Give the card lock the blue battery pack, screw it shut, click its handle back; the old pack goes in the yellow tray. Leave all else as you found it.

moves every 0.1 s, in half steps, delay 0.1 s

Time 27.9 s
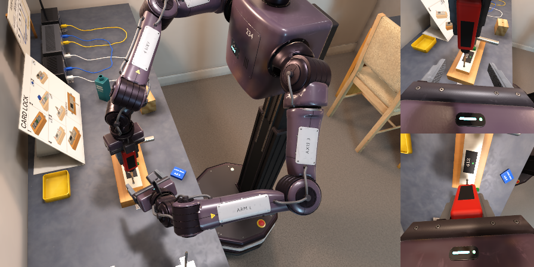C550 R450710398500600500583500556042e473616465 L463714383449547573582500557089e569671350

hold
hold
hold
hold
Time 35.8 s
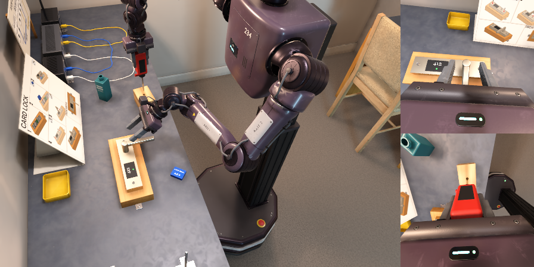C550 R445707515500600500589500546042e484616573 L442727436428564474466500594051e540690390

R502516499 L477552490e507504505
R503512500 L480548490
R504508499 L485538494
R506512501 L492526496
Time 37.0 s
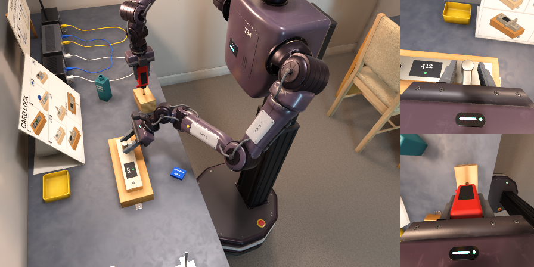C550 R445723515500600500588500547042e481623571 L436741434428564474466500594045e541691393

R502512499
hold
R504498499
hold
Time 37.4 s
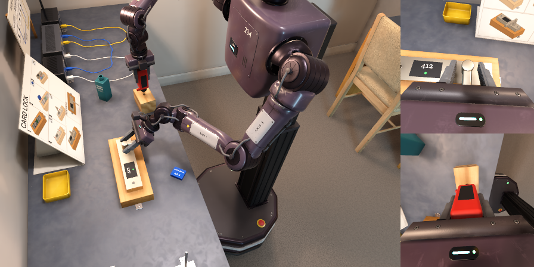C550 R445726515500600500588500547042e480623570 L436741434428564474466500594045e541691393

R504498499500500500524 L502498499500500500460
L502498499500500500460
L503498498500500500460
L504498499
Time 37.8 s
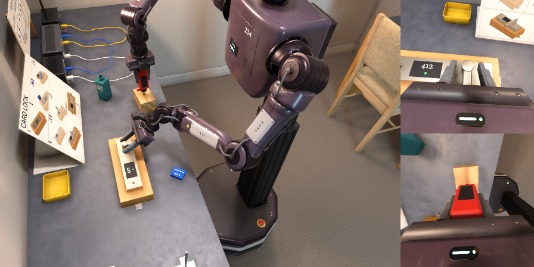C550 R445726515500600500588500547042e481623570 L436741434428564474466500594045e541691393

hold
L503498500500500500464
hold
R502498499
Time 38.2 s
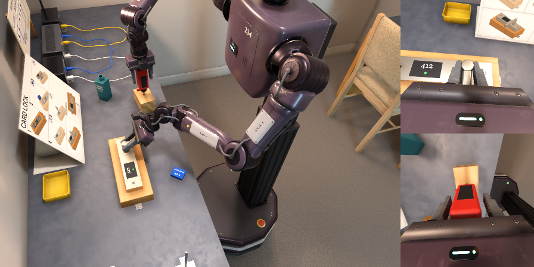C550 R445726515500600500588500547066e481623570 L436741434428564475467500594023e541691393

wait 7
L502498496
hold
hold
R502474499 L502488496
R503448498 L502478496
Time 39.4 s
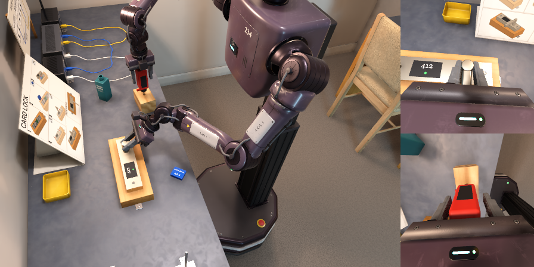C550 R445726515500600500588500547066e480623570 L436741434428564475467500594023e541691393

R504422499 L500466497
R506406495500500500507 L502460496
R497406477501496502500 L505450496
R490418452504488502514e466462470 L513442494498502501500
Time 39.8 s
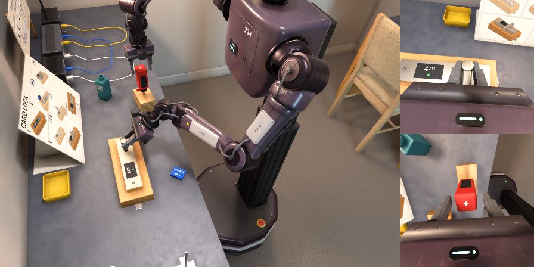C550 R445708514500600500588500547066e483620573 L436734434428564474466500594023e540689390

R483440427507474505500e443442438 L544456475498506501500
R479462415510462510500e436436418 L579480458501510502500
R484478421511454511500e447440420 L599496448500512503500
R488486436510450513500e462454433 L608502446500512503500
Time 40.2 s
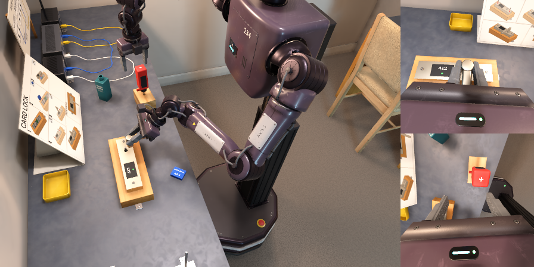C550 R441697498494600505575501566080e472607558 L447727428426564478472500596023e549688375

R486494450507450515500e475472449 L608506450500512503500
R487498457507450515503 L608508453500512503500
R486498460505450516500 L607508451500512503500
R489500460501448517500 L606508447498512501500
